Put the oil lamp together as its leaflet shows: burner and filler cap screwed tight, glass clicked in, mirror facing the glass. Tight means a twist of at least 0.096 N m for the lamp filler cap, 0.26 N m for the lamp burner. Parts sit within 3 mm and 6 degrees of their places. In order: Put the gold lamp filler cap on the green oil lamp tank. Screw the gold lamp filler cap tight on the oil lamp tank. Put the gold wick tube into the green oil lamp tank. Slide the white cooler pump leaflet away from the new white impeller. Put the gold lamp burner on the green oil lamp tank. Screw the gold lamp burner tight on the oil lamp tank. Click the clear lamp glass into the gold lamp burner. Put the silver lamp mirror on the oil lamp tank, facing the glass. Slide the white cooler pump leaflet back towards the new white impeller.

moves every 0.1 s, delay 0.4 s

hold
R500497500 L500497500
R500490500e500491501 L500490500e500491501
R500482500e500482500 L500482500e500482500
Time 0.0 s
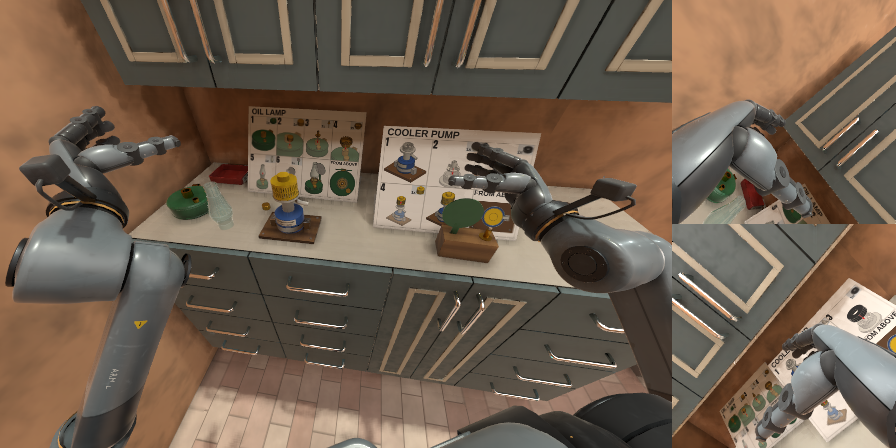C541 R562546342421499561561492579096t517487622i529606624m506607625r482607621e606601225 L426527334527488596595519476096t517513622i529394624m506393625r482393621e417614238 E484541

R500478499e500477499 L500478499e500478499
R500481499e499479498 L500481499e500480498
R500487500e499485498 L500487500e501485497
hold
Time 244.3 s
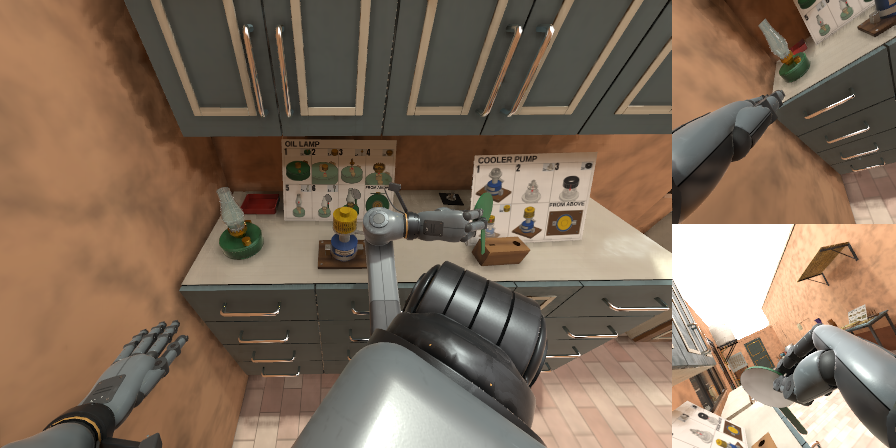C541 R580581349586520546550457425000t517540623i524553625m506552624r486543557e530625269 L426618275494599513530514406029t558397574i534355595m506347602r478356597e424609163 E448541

R451495528496474507500e509499519
R451495531497474507500e509499525
R452496533498474507500e512498530
R454496535499474508500e514495533
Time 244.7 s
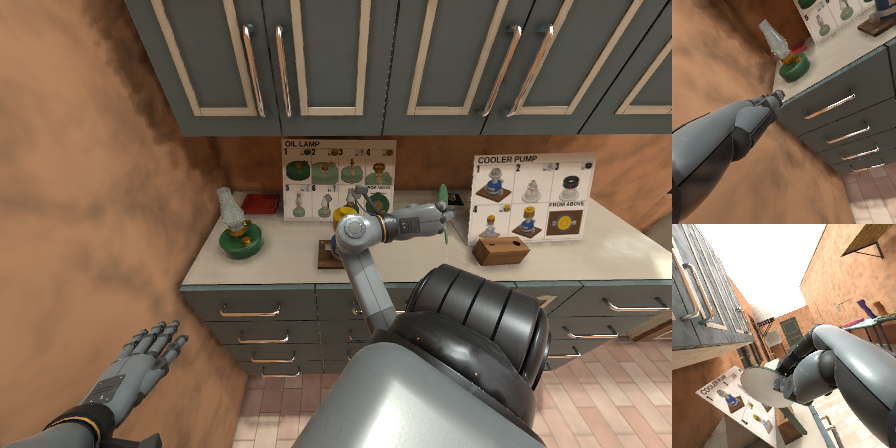C541 R560579355565529570574456449000t517540623i524553625m506552624r486543557e542624266 L426618275494599513530514406029t558397574i534355595m506347602r478356597e424609163 E448541

R454496537499473508500e507496528
R454497537500473507500e499497521
R454498536500473506500e490500513
R454498536500473506500
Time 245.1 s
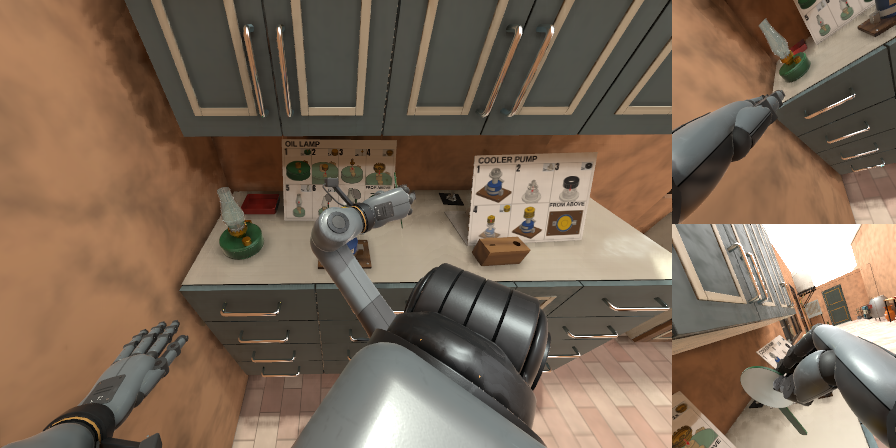C541 R538578369531537588591463483000t517540623i524553625m506552624r486543557e546624276 L426618275495599513530514406029t558397574i534355595m506347602r478356597e424609163 E448541

R453499535500472505500
R453501532499472504500
R453503530498472504500e501495517
R451504525498472504500e504494519
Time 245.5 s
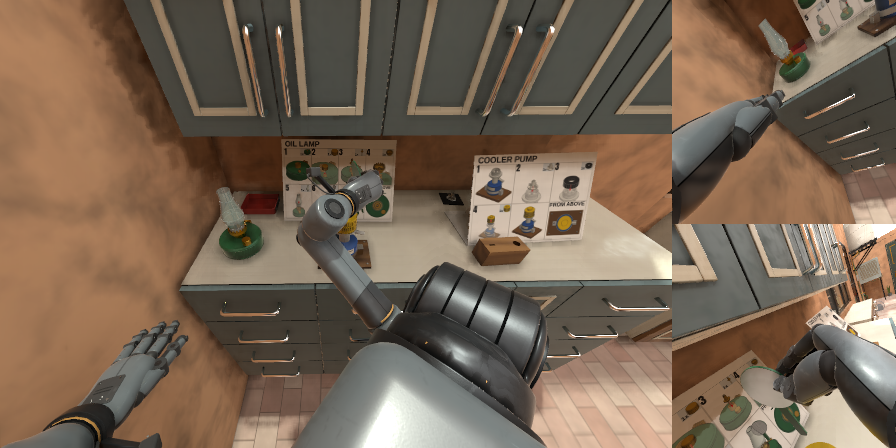C541 R517577385491539592594473521000t517540623i524553625m506552624r486543557e546622286 L426618275494599513530514406029t558397574i534355595m506347602r478356597e424609163 E448541

R450506520497472503500e504493519
R448508516496472503500e503492520
R447509512496472503500e504491521
R447512508496472503500e504489523
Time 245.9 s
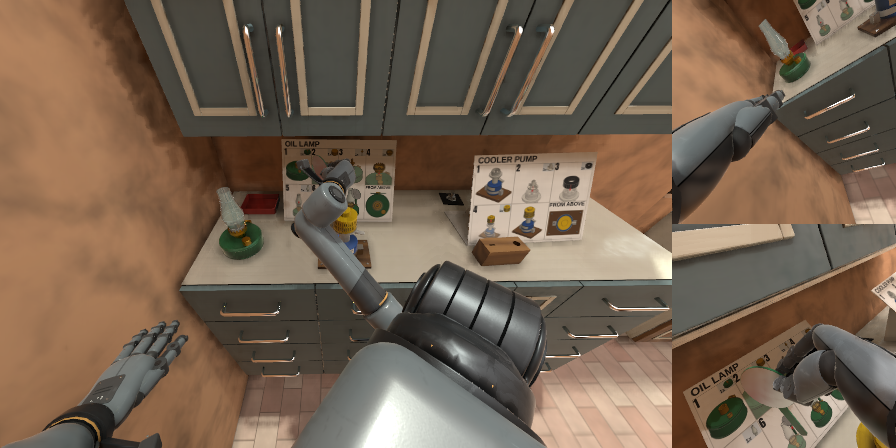C541 R494578398454540579579479557000t517540623i524553625m506552624r486543557e543621292 L426618275494599513530514406029t558397574i534355595m506347602r478356597e424609163 E448541

R445513505495472503500e503487525
R445514502494473503500e501485527
R445514501494475503500e497483529
R449511502496482503500
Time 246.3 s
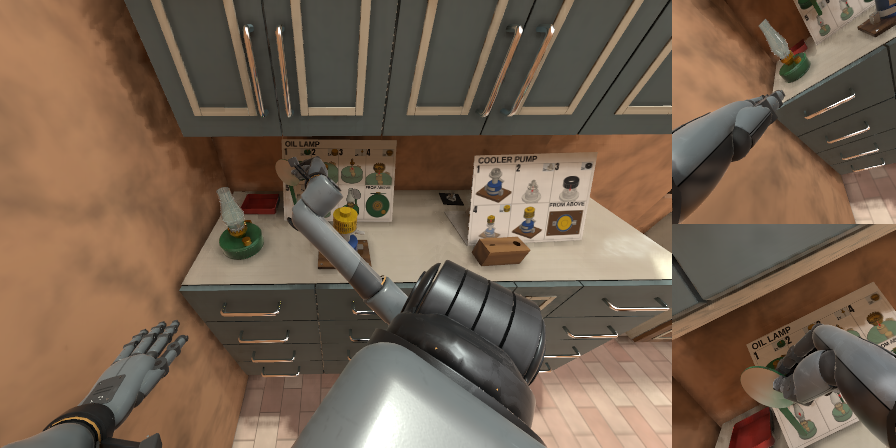C541 R470583402424541551550485585000t517540623i524553625m506552624r486543557e545618301 L426618275494599513530514406029t558397574i534355595m506347602r478356597e424609163 E448541

R455506504498489502500
R464501504
R474498504
R487498503
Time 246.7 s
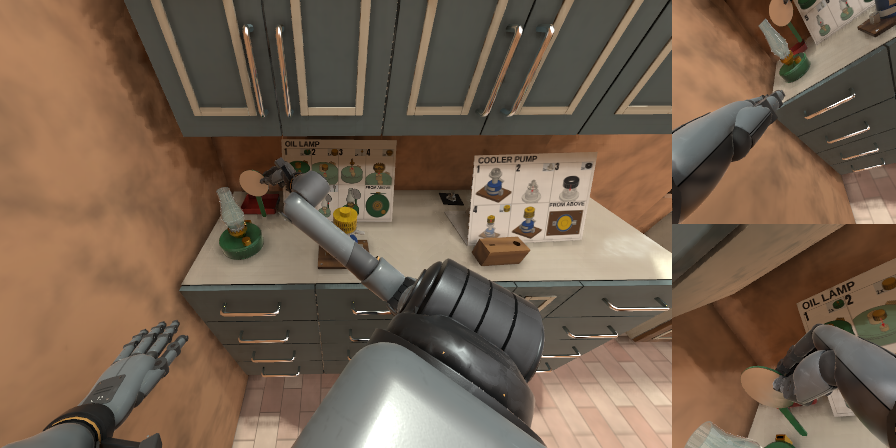C541 R445589401410541516515494599000t517540623i524553625m506552624r486543557e544612312 L426618275494599513530514406029t558397574i534355595m506347602r478356597e424609163 E448541

hold
R501499501
hold
hold
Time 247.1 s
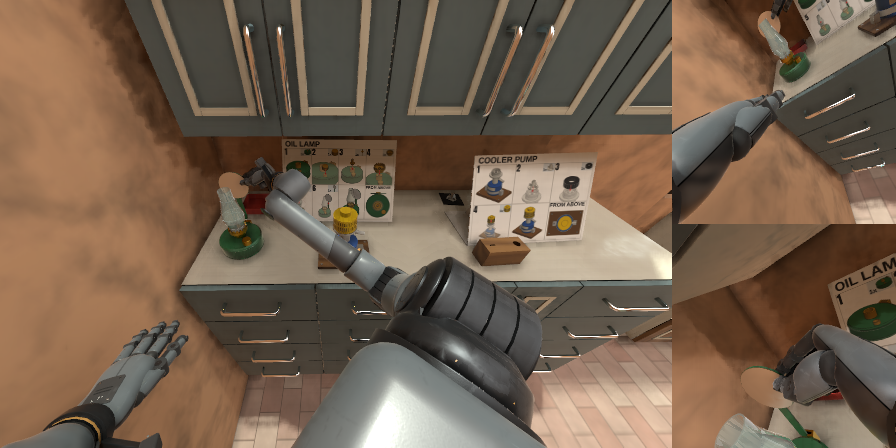C541 R431590402409540509508495600000t517540623i524553625m506552624r486543557e535609317 L426618275494599513530514406029t558397574i534355595m506347602r478356597e424609163 E448541

hold
R502504499502500501500
R504508499503500503500t506534481i498477488m500486492
R505510499504501504500
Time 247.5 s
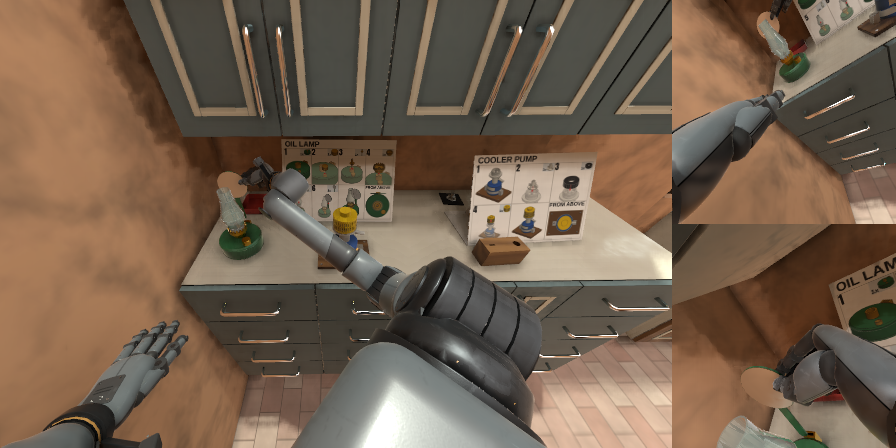C541 R430590402409540510508495600000t517540623i524553625m506552624r486543557e533609317 L426618275494599513530514406029t558397574i534355595m506347602r478356597e424609163 E448541

R505508499504501503500
R503505499
R501500500501500501500
R500500500
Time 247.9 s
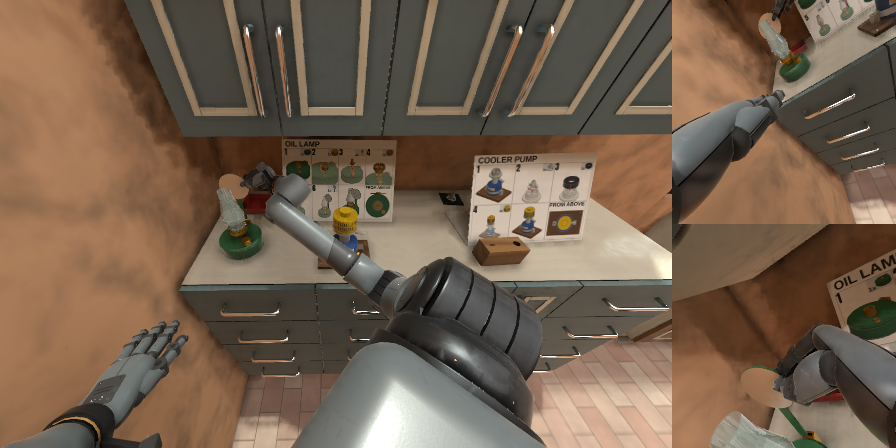C541 R431592402408537511509493599000t517540623i524553625m506552624r486543557e534611315 L426618275494599513530514406029t558397574i534355595m506347602r478356597e424609163 E448541

hold
hold
R500501499501500501500
R501503499501500502500
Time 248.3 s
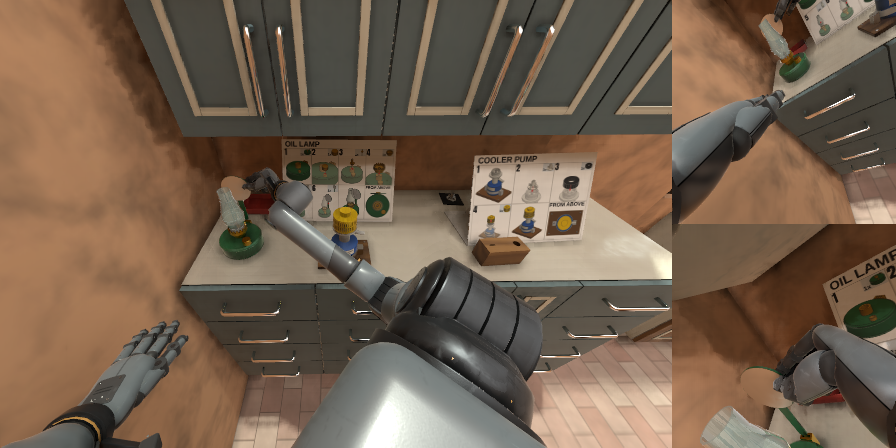C541 R432594402407535513510490599000t517540623i524553625m506552624r486543557e534613312 L426618275494599513530514406029t558397574i534355595m506347602r478356597e424609163 E448541

R501504500
R500503501
R499503501
R499503501
R499503500
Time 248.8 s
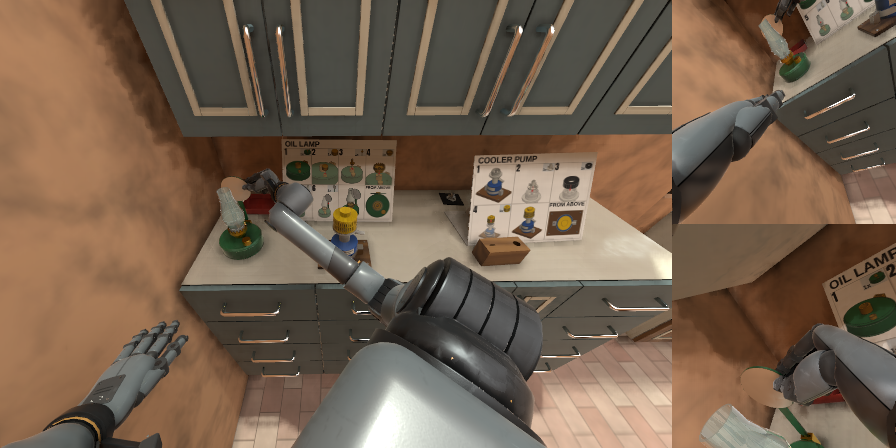C541 R432595402407533513510489599000t517540623i524553625m506552624r486543557e534613311 L426618275494599513530514406029t558397574i534355595m506347602r478356597e424609163 E448541

R499503500
R500503500
R501504500
R501505499
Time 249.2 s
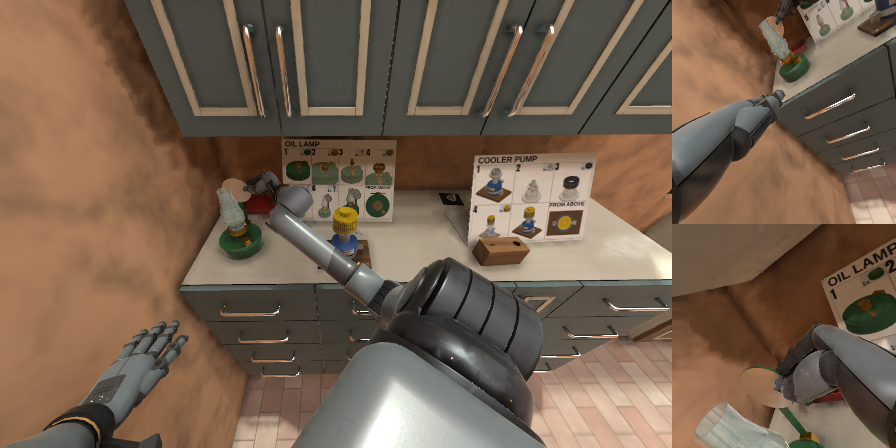C541 R432596402406533513510489599000t517540623i524553625m506552624r486543557e534614311 L426618275494599513530514406029t558397574i534355595m506347602r478356597e424609163 E448541

R500505499
R500505500
R500505500
R500505500
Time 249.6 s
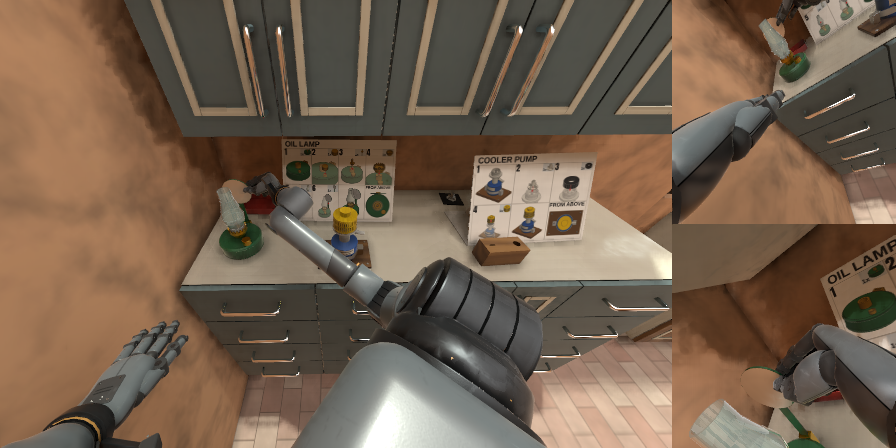C541 R432598402406533513510489599000t517540623i524553625m506552624r486543557e534614310 L426618275494599513530514406029t558397574i534355595m506347602r478356597e424609163 E448541

R500505500
R500505500
R500505499
R500505499
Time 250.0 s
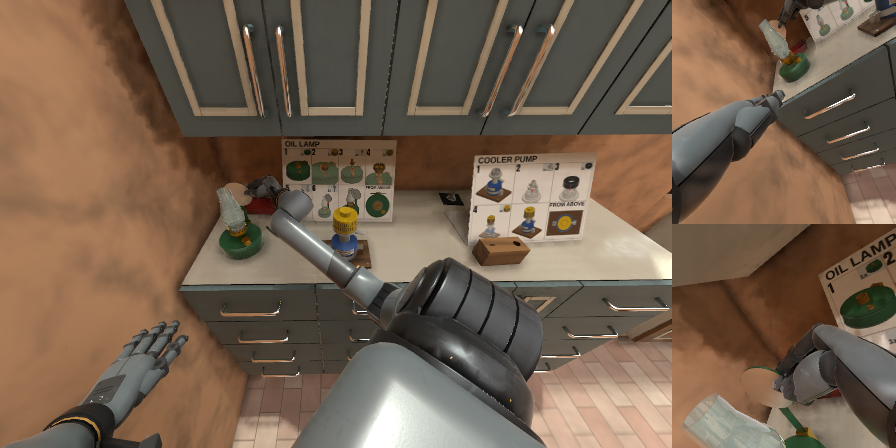C541 R432600402406533513510489599000t517540623i524553625m506552624r486543557e534615309 L426618275494599513530514406029t558397574i534355595m506347602r478356597e424609163 E448541

R500505500
R501504500e503499501
R501504500
R500504500
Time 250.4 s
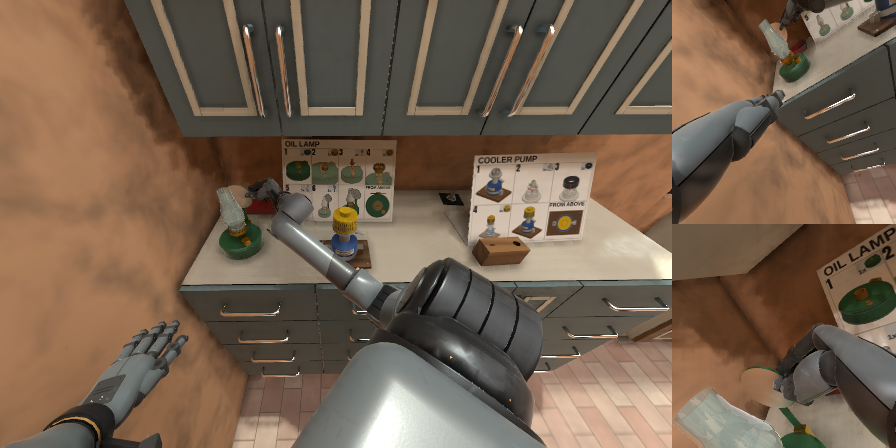C541 R432602402406533513510489599000t517540623i524553625m506552624r486543557e533615308 L426618275494599513530514406029t558397574i534355595m506347602r478356597e424609163 E448541

R500503500
R500503500
R500500500
hold
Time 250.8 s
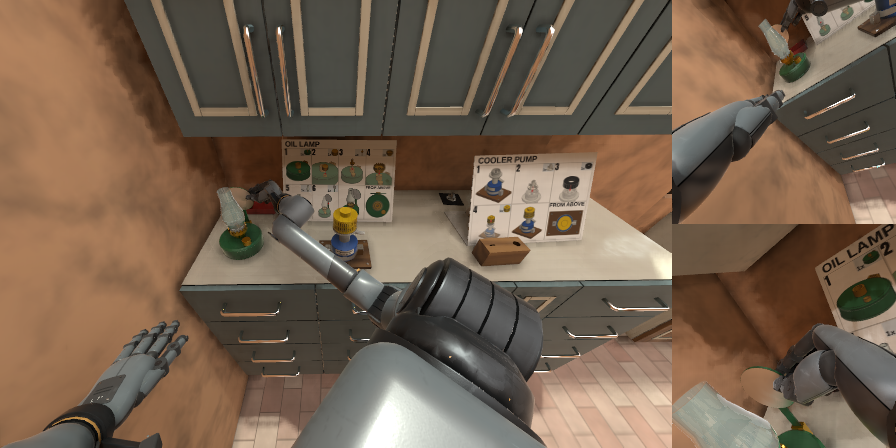C541 R432604402407533513510489599000t517540623i524553625m506552624r486543557e534615308 L426618275494599513530514406029t558397574i534355595m506347602r478356597e424609163 E448541

hold
hold
hold
hold
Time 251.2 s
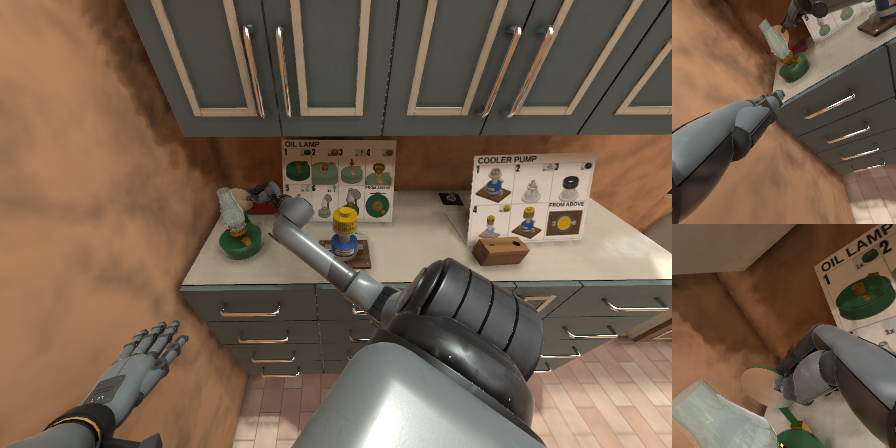C541 R432605402406533513510489599000t517540622i524553625m506552624r486543557e534615308 L426618275494599513530514406029t558397574i534355595m506347602r478356597e424609163 E448541

Rt506530485i498478489m500487493
Rt502515494i499490496m500494497
Rt500499500i500501500m500501500
hold
R500500500t500499500i500502500m500502500
Rt500499500i500502500m500502500
Rt500497500i500503500m500504500
Rt500489500i501511499m500510500r500498504
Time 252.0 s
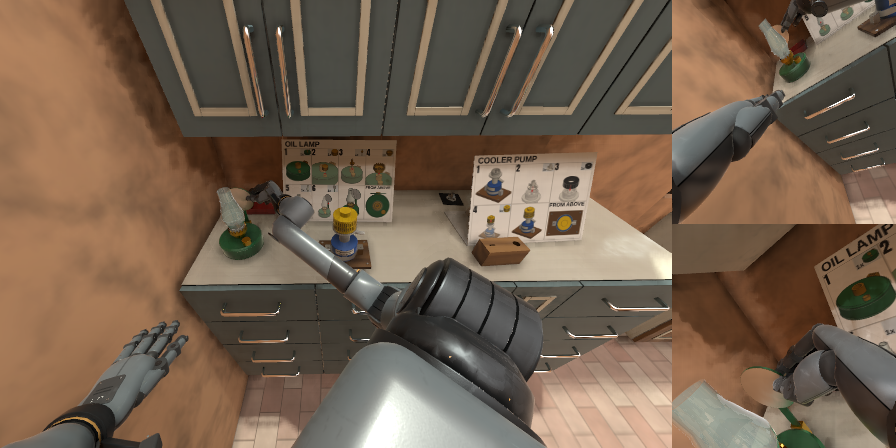C541 R432605402406533513510489599000t517539623i524554625m506553624r486543557e534615308 L426618275494599513530514406029t558397574i534355595m506347602r478356597e424609163 E448541

Rt500485500i501516499m500515500r500497506
Rm500513500r500498507
Ri501507500r500499506
hold
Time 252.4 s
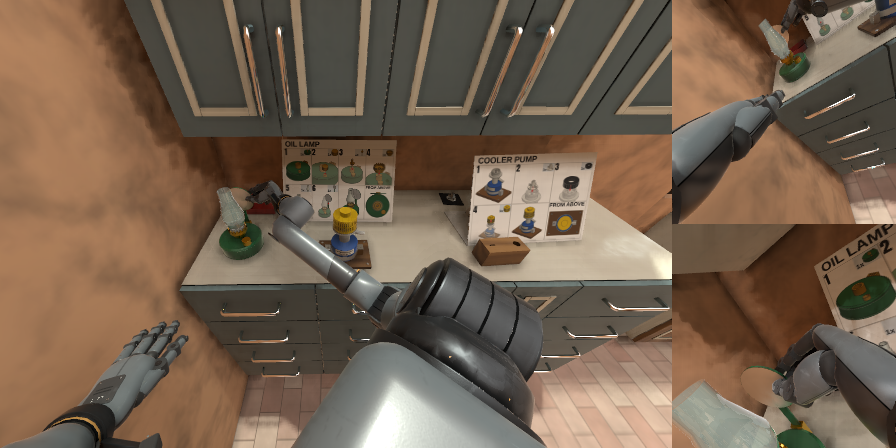C541 R432605402406533513510489599003t517536623i524556625m506556624r486543557e534615308 L426618275494599513530514406029t558397574i534355595m506347602r478356597e424609163 E448541

hold
Rr500500501
Rr500500501
R501499500
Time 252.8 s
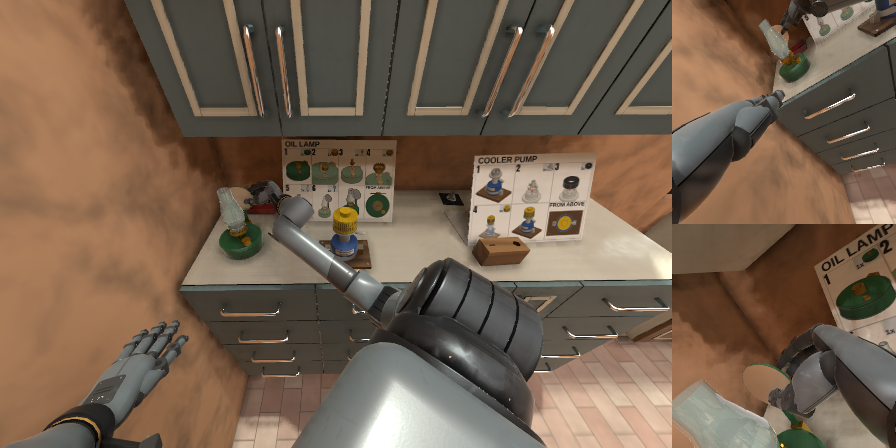C541 R432605402406533513510489599032t517522623i526572624m506571624r487540564e534615308 L426618275494599513530514406029t558397574i534355595m506347602r478356597e424609163 E448541

R502499500
R508494499
R516487498
R527480496501501497500
R537476495502502493500
R544476496503504487500
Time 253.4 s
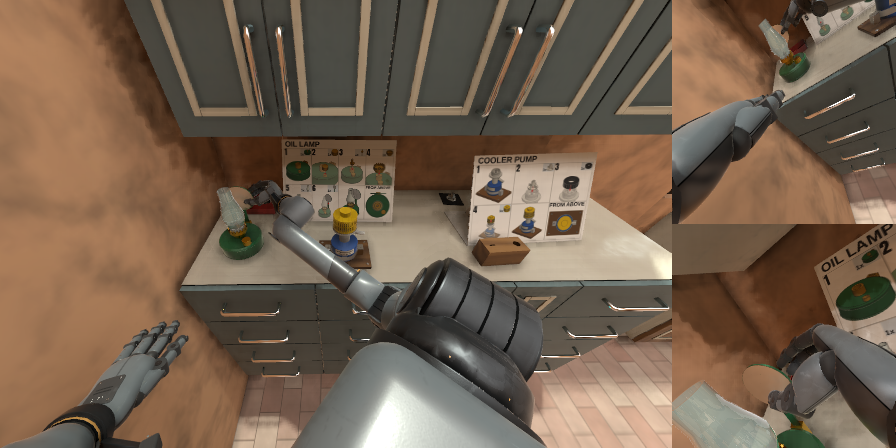C541 R433605402406533513510489599034t517521623i526572625m506571624r487540567e534615308 L426618275494599513530514406029t558397574i534355595m506347602r478356597e424609163 E448541

R548481497504505480500e543481510
R551485499505506475500e545475512
R553487500505506474500e545472510
R554490500505504474500
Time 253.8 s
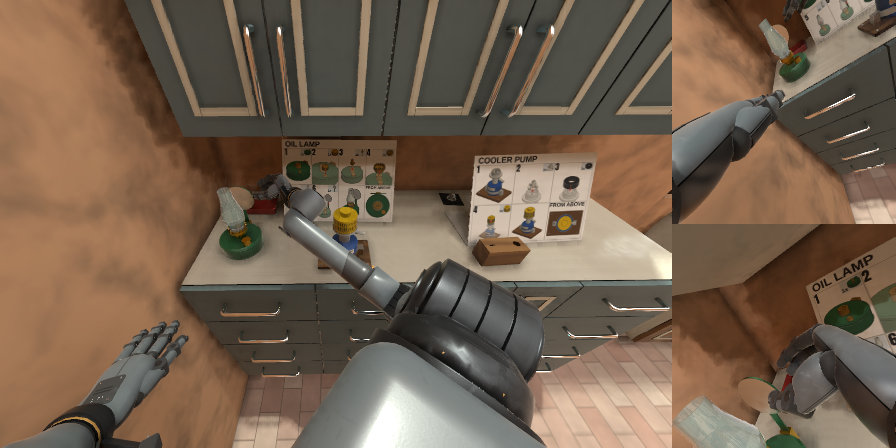C541 R444597401408537515511487599034t517521623i526572625m506571624r487540567e544614309 L426618275495599513530514406029t558397574i534355595m506347602r478356597e424609163 E448541

R556492500504503473500
R557496501503502473500
R557500501502502473500
R556503501502501472500
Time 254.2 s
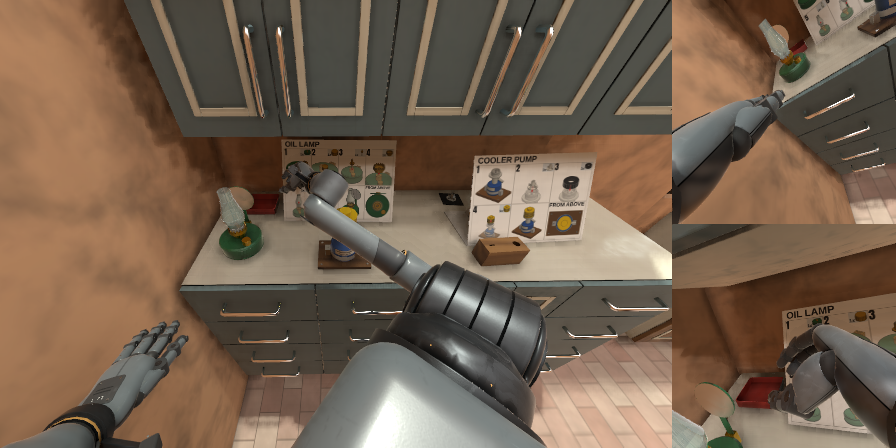C541 R466591401427563526514476596034t517521623i526572625m506571624r487540567e563605313 L426618275495599513530514406029t558397574i534355595m506347602r478356597e424609163 E448541

R556506501501500472500e530470491
R556509501500499472500e527471489
R555511500500499472500e523475487
R553513499499500473500e519478488
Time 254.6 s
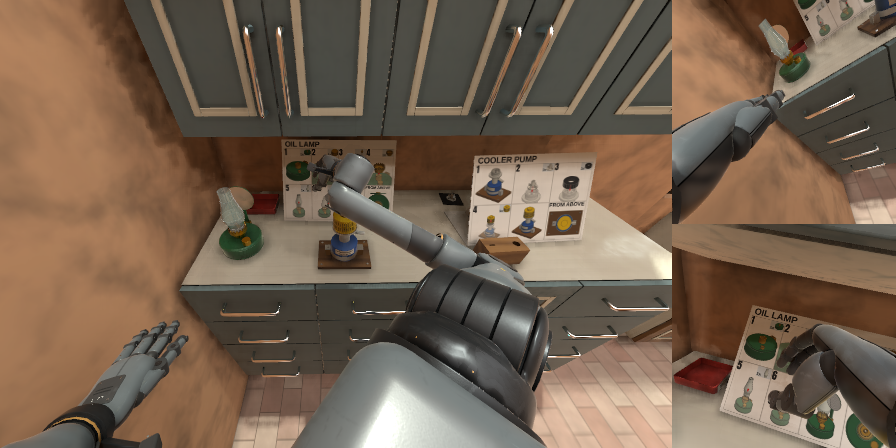C541 R491590401457584532506467594034t517521623i526572625m506571624r487540567e579592312 L426618275495599513530514406029t558397574i534355595m506347602r478356597e424609163 E448541

R552514499498500473500e517479488
R551515499497499473500e515479489
R550515499497499473500e512480491
R551516499496500473500e510480493
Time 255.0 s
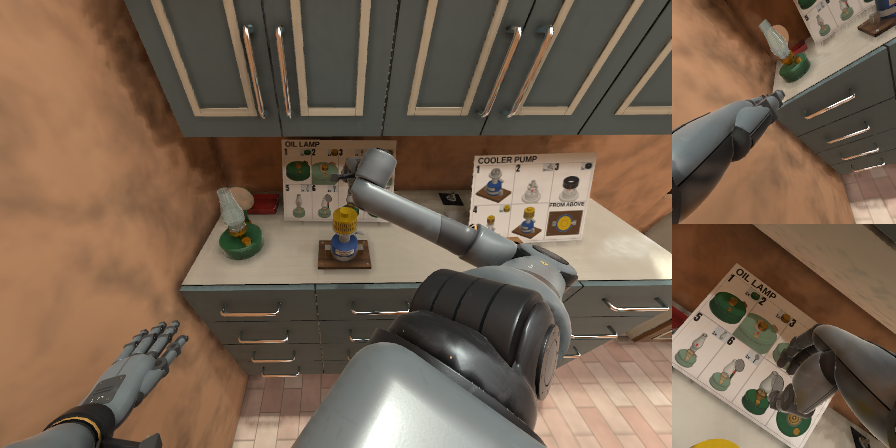C541 R516594401493594533491466594034t517521623i526572625m506571624r487540567e591581307 L426618275495599513530514406029t558397574i534355595m506347602r478356597e424609163 E448541

R551516499495501473500e507484495
R550514500494501474500e504495495
R551513501492501474500e502500496
R552512501490501474500e500501499
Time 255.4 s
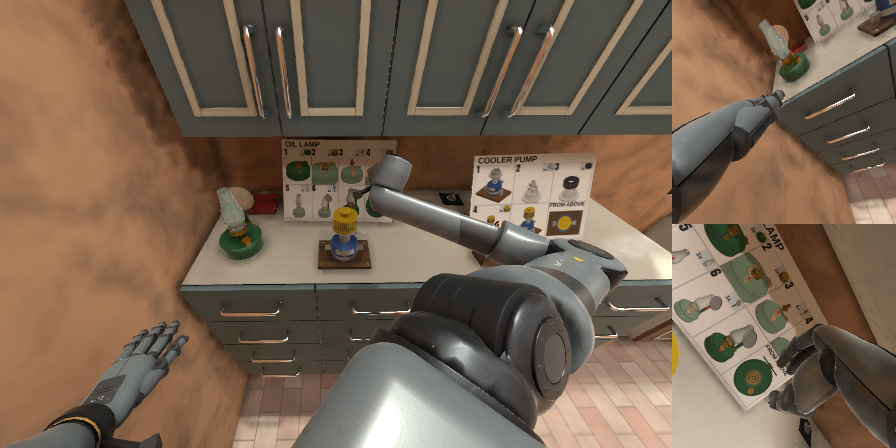C541 R540600401530590530478476594034t517521623i526572625m506571624r487540567e597572302 L426618275495599513530514406029t558397574i534355595m506347602r478356597e424609163 E448541

R552509502489502475500e500498501
R553505505487502477500e499499503
R553502507485502479500e498492508
R550497509483501482500e498486511
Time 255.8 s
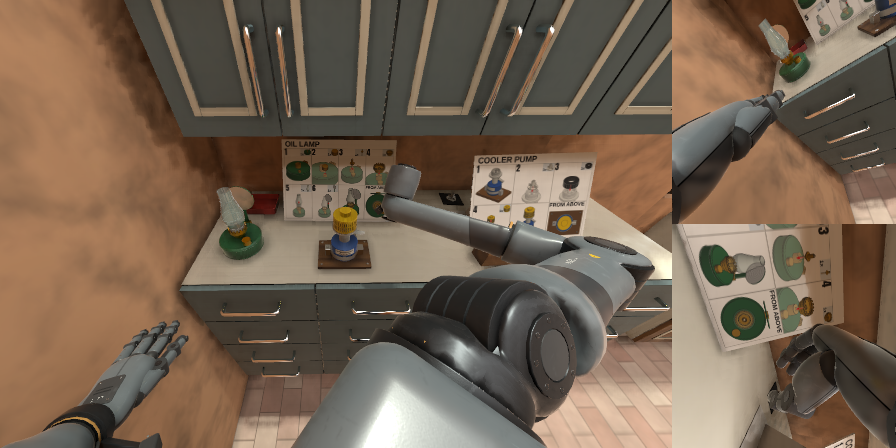C541 R563606401563574522472495596034t517521623i526572625m506571624r487540567e600568300 L426618275495599513530514406029t558397574i534355595m506347602r478356597e424609163 E448541

R544493510483501486500e496492511
R534491509485501491500e494499511
R524491507488501495500
R514493505493500497500
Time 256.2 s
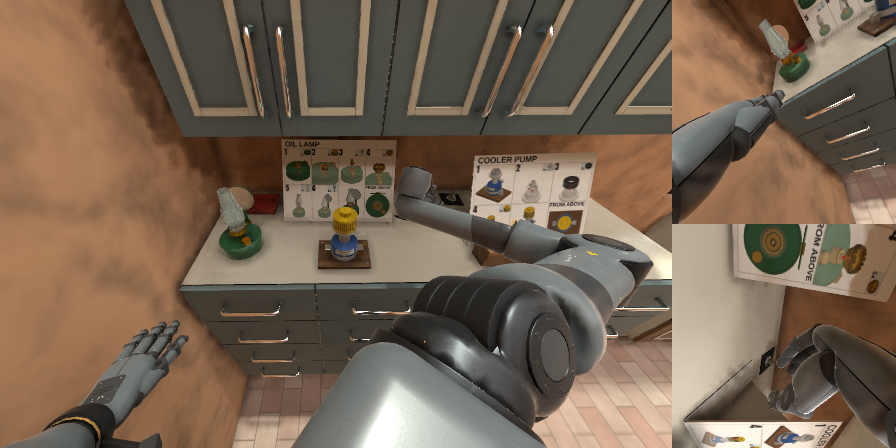C541 R587608402586551508477522595034t517521623i526572625m506571624r487540567e599567301 L426618275494599513530514406029t558397574i534355595m506347602r478356597e424609163 E448541

R505497502
hold
R500500499
hold
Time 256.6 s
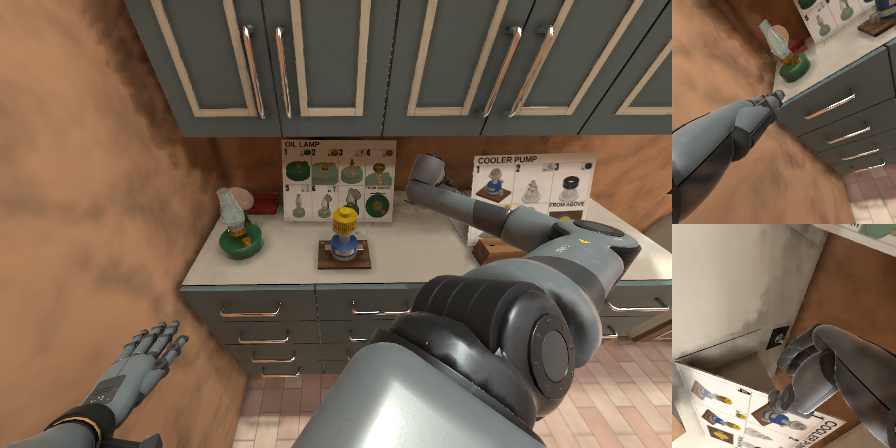C541 R602605405592538497483546587034t517521623i526572625m506571624r487540567e597564306 L426619275494599513530514406029t558397574i534355595m506347602r478356597e424609163 E448541

R508502499t500504500i500496500m500496500
R519506498500499500500
R525508497i500496500m500496500
R524507498500499500500t500503500
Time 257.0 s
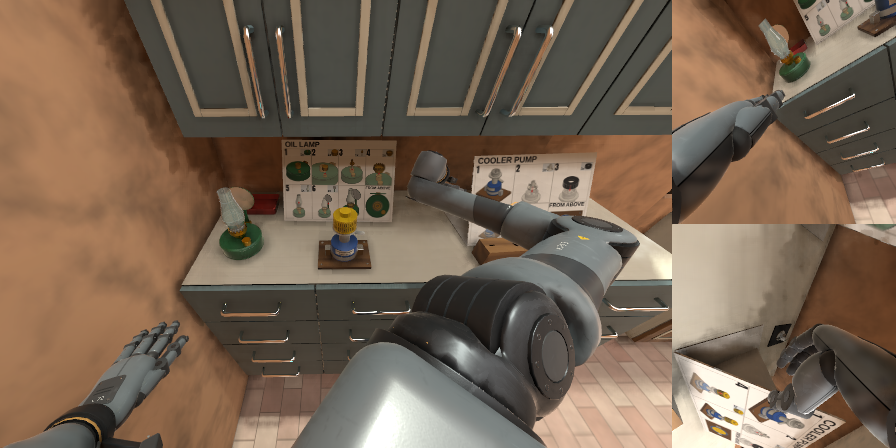C541 R604604406593537497484548586034t517521623i526572625m506571624r487540567e597563307 L426619275494599513530514406029t558397574i534355595m506347602r478356597e424609163 E448541

R522506498i500498500e503506492
R520506499t500498500i500500501e501513492
R513504499t500499500i500499500e500512494
Rt501510498i500495498m500495498r500500498e500505497
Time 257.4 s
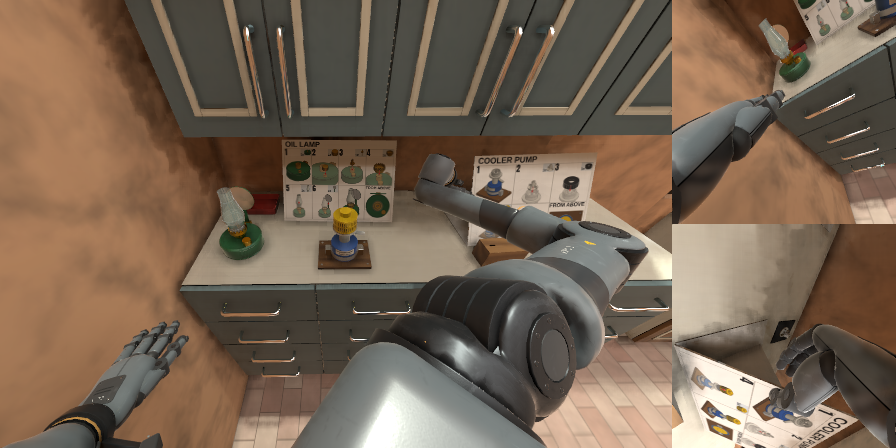C541 R610606405593537498483548586026t517525623i525568625m506568624r487540567e599564304 L426619275495599513530514406029t558397574i534355595m506347602r478356597e424609163 E448541

Rt502519495i499490497m500491497r500500497
R500500500t501519495i499491497m500491497
Rt499493502i500504501m500503502r500500502
Ri500502502m500501503
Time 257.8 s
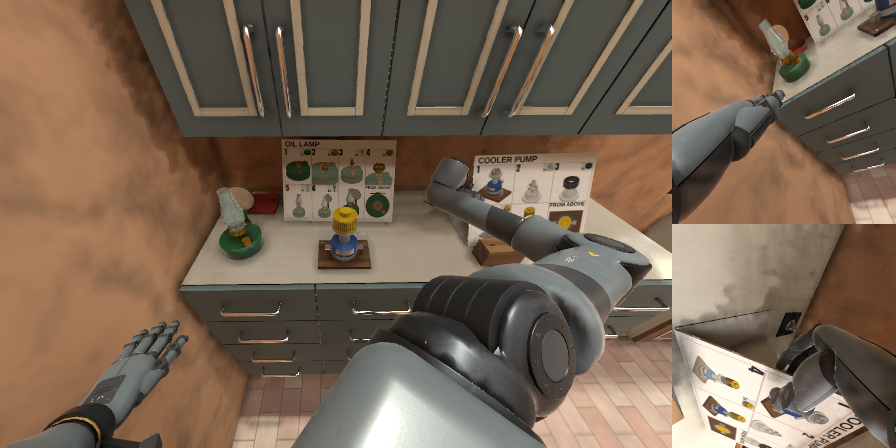C541 R618608405593537498483548586025t517525623i525567625m506567624r487540567e599568301 L426618275494599513530514406029t558397574i534355595m506347602r478356597e424609163 E448541

Rm500500503
hold
Ri500496500m500495500
Ri500496500m500495500
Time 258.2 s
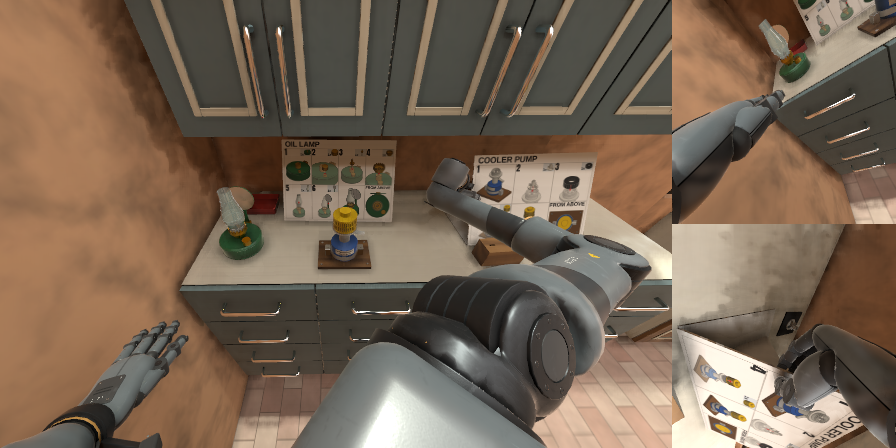C541 R619608405593537498483548586003t518539620i525559622m506559622r487540564e599568301 L426618275494599513530514406029t558397574i534355595m506347602r478356597e424609163 E448541

Ri500496500m500495500
Ri500496500m500495500
Ri500496500m500499499
Ri500495500
